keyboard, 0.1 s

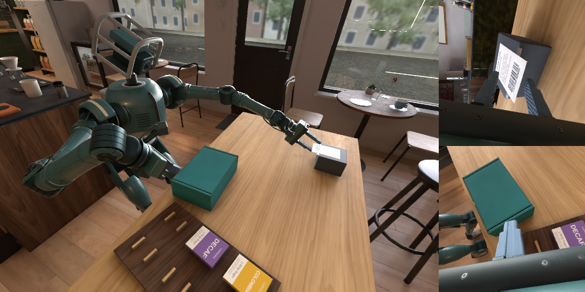R -116 385 436, 48 74 48, 71 0 -71, 0. L 447 506 757, 81 42 -41, -37 91 20, 43. Base. Camera 593, 2 57 82, 100 -3 0

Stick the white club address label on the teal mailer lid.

L> x40
